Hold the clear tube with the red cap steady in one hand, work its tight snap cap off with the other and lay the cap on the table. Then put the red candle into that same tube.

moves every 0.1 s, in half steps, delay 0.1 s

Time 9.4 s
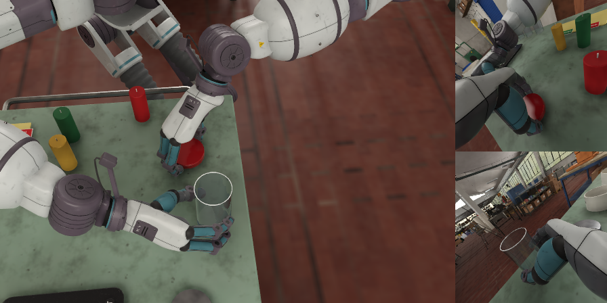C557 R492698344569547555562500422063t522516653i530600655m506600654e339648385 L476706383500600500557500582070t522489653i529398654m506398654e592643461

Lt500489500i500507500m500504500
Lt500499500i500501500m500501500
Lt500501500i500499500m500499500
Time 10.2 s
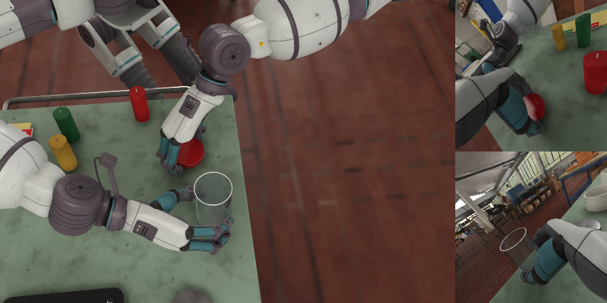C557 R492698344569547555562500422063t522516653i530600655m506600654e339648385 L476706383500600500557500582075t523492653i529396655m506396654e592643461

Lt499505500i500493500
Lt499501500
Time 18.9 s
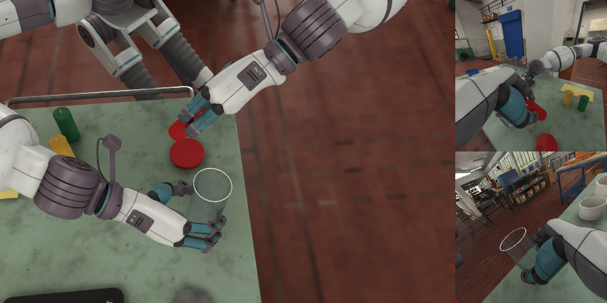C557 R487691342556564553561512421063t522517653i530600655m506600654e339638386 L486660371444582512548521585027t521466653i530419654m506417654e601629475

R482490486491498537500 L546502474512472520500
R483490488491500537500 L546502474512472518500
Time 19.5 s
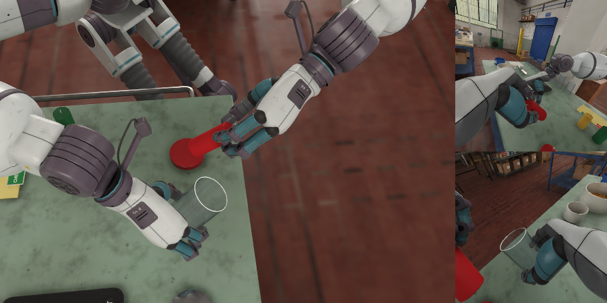C557 R480689337525585547552529420063t522517653i529600655m506600655e345633379 L500660362425566501515515598027t521466653i530419654m506417654e606630484

R485492488493498537500 L548500470512472518500
R485494490493498537500 L548502470514472518500
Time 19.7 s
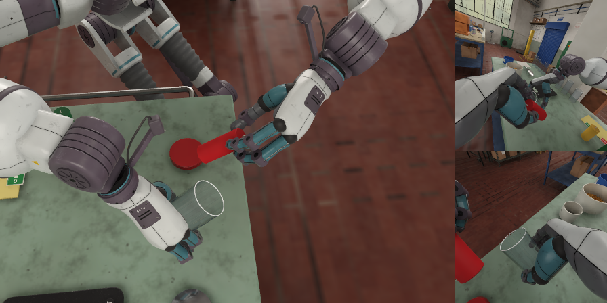C557 R477689335513589545548534419063t522517653i529600655m506600655e348635376 L506660358420561496503511599027t521466653i530419654m506417654e607630486

R485494490494498533500 L545504465512474518500e497468510
R491496493495498526500 L535518448510478515500e488482484
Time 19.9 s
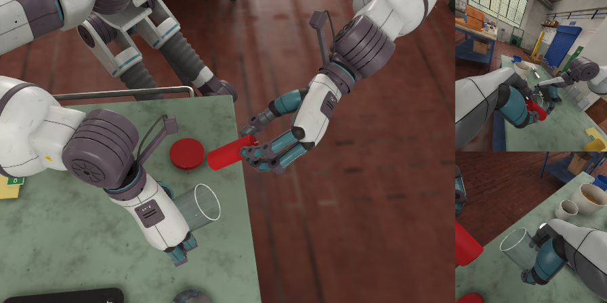C557 R475688334501591542543538418063t522517653i529600655m506600655e352637371 L511660355417555491492505600027t521466653i530419654m506417654e608628488

R495498495498498518500 L520528434507482511500e482504464
R496500498501498510500 L505530442503490504500
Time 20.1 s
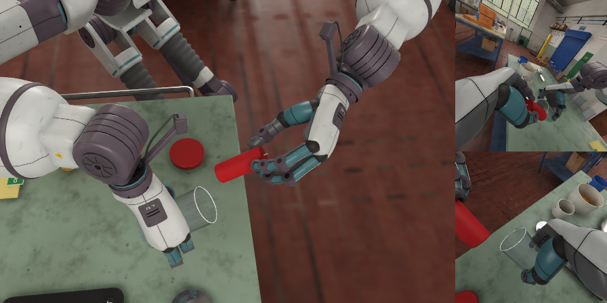C557 R473688333494591540540539417063t522517653i529600655m506600655e355641368 L514662348415551486485501599027t521466653i530419654m506417654e607626486

L497522463502496500500t502484496
R500500502500498502500 L494510483500498500500
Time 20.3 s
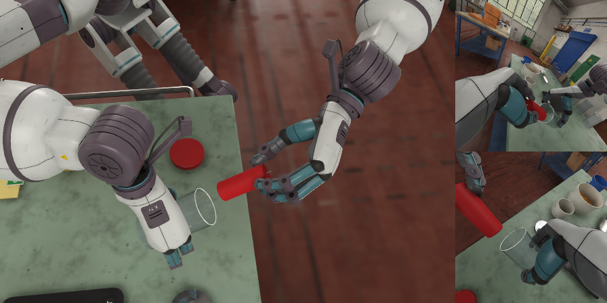C557 R473688332491591541539541417063t522517653i529600655m506600655e357642366 L515665342415550485482500598027t521466653i530419654m506417654e605628482

R500498502 L497502494
hold
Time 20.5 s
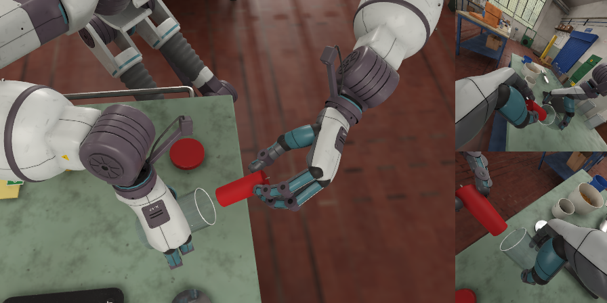C557 R473688332491591541539541417063t522517653i529600655m506600655e358642366 L514666341415550484482500598027t522466653i530419654m506417654e604629480

hold
hold
hold
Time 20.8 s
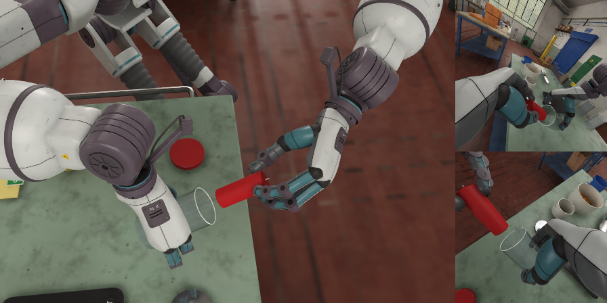C557 R473688332491591541539541418063t522517653i529600655m506600655e358642366 L514666341415550484482500598027t522466653i530419654m506417654e604629479

L485506492500502502500
L470514484
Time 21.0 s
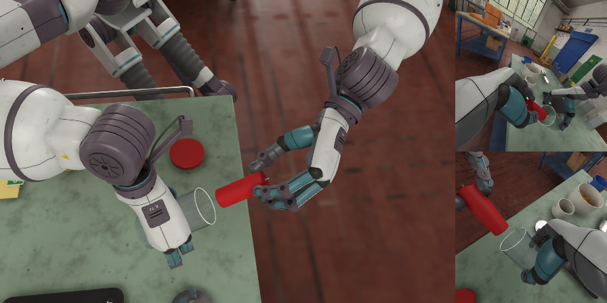C557 R473688333491591541539541418063t522517653i529600655m506600655e358642366 L514666341415550484482500598027t522466653i530419654m506417654e604629479

L458524483502502502500
L455526486
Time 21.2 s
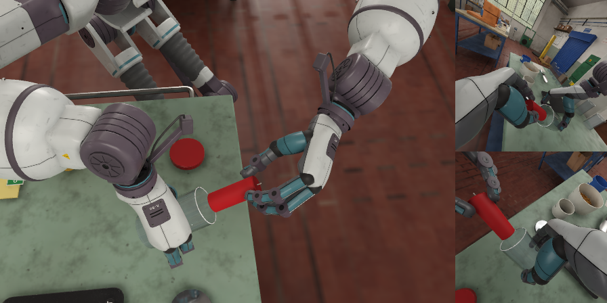C557 R473688333491591541539541418063t522517653i529600655m506600655e358642366 L510668339414549485483500598027t522466653i530419654m506417654e602631477

L453530492
L455530492
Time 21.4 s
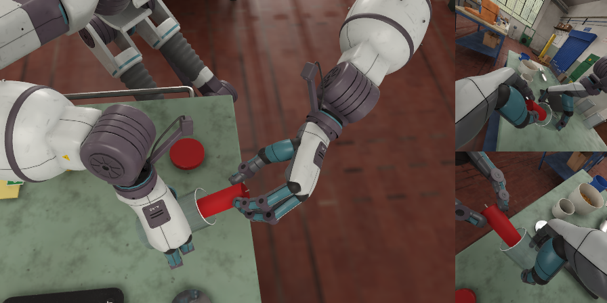C557 R473688332491591541539541418063t522517653i529600655m506600655e358642365 L504671337414549486483499599027t522466653i530419654m506417654e600631473

L459528493
L467524494
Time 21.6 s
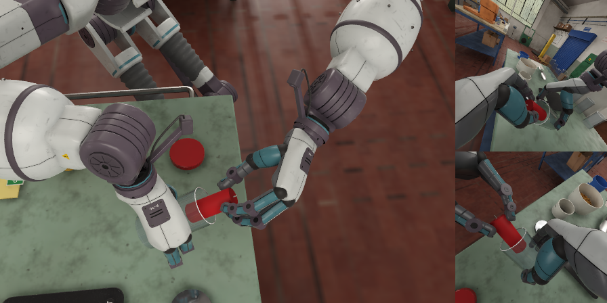C557 R473687333491591541539541418063t522517653i529600655m506600655e358642366 L499674337414549486483499599027t522466653i530419654m506417654e598631470

L480514497
hold
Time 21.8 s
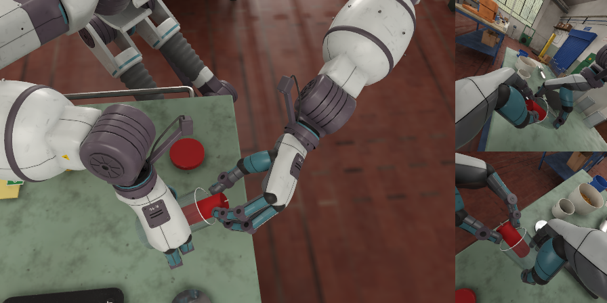C557 R473688332491591541539541418063t522517653i529600655m506600655e358642366 L496677336414549486483499599027t522466653i530419654m506417654e596630468

hold
hold
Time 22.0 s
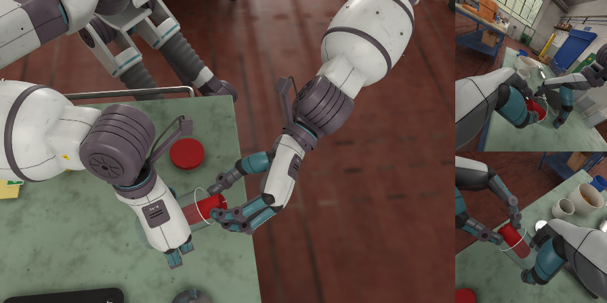C557 R473688332491591541539541418063t522517653i529600655m506600655e358642366 L496677336414549486483499599027t522466653i530419654m506417654e595630467

hold
Lt501492498i500505499m500503499
Lt500501500i500501500m500501500
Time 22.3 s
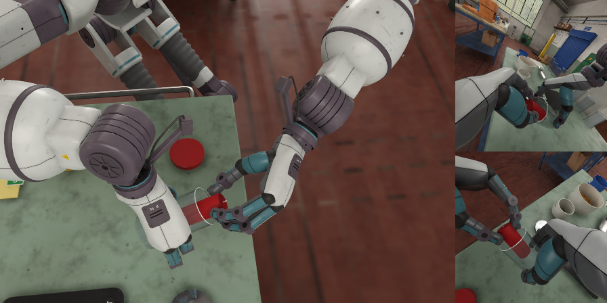C557 R473688332491591541539541418063t522517653i529600655m506600655e358642366 L496677336414549486483499599027t522466653i530419654m506417654e595629467

Li500499500m500499500
hold
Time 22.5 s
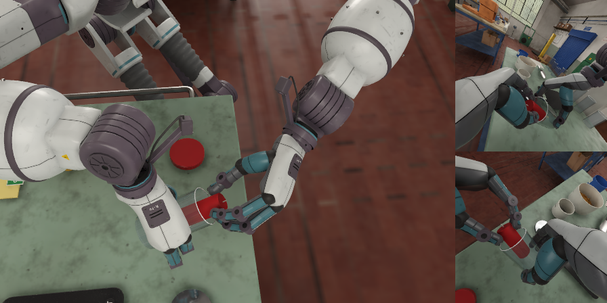C557 R473688333491591541539541418063t522517653i529600655m506600655e358642366 L496677336414549486483499599029t522467653i530419654m506417654e595629467

Lt500499500i500499500m500498500
Lt500501500i500499500
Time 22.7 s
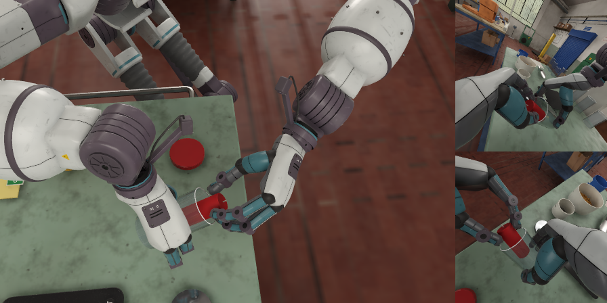C557 R473688333491591541539541418063t522517653i529600655m506600655e358642366 L496677336414549486483499599031t521468653i530418654m506416654e595629467

L500500500t500505500i500495500m500495500
Lt500509500i500491500m500492500
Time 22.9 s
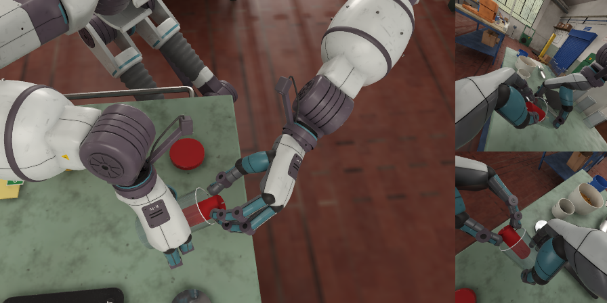C557 R473688333491591541539541418063t522517653i529600655m506600655e358642366 L496677336414549486483499599032t521468653i530417654m506415654e595629467

Li500491500
hold
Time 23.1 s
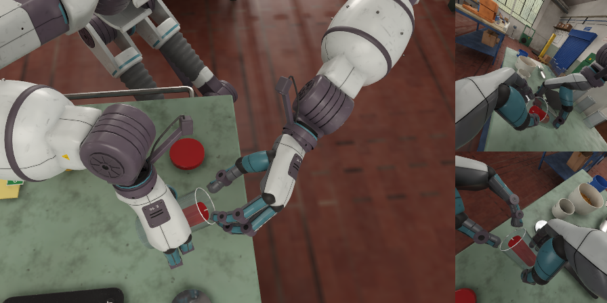C557 R473688333491591541539541418063t522517653i529600655m506600655e358642366 L496677336414549486483499599044t521474653i530411654m506409655e595629467

hold
hold
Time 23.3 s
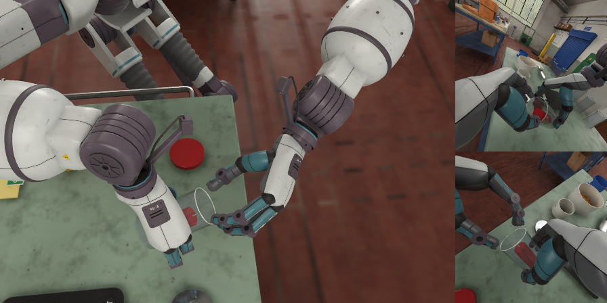C557 R473688333491591541539541418063t522517653i529600655m506600655e358642366 L496677336414549486483499599049t521477653i530407654m506407655e595629467

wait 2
L518488504t500503500i500497500m500497500
R500500500500500498500 L539474507t500506500i500494500m500494500e517494524
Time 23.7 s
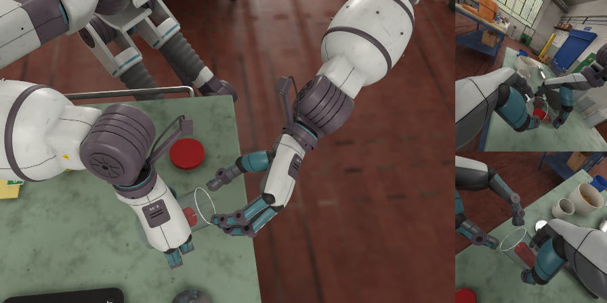C557 R473688333491591541539541418063t522517653i529600655m506600655e358642366 L496677336414549486483499599049t521477653i530407654m506407655e595629467

R503500504501500494500 L559460511498498498500t500509500i500491500m500491500e524490537
R507502507502500486500 L563448514t500511500i500490500m500490500e525490539
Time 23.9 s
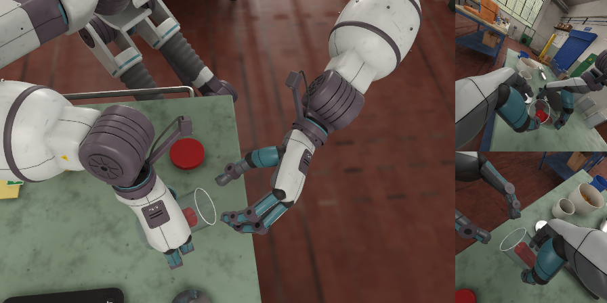C557 R473688333492591541540541418063t522517653i529600655m506600655e357642366 L502673337414549485483499598057t521481653i530403654m506403655e597629470

R511502509503500476500 L557438511500498498500t500511500i500489500m500489500e524490537
R513504512506500470500 L545432508t500512500i500489500m500489500e516482532
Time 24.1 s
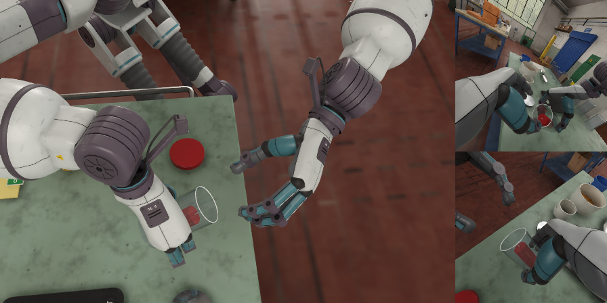C557 R474688333495591541541539418063t522517653i529600655m506600655e356640368 L507669338414549484482500598067t521486653i530398655m506398655e600628474

R515506512506500467500 L531440506t500511500i500489500m500489500e509484521
R515506512506500465500 L522456503t500510500i500491500m500491500e506490515
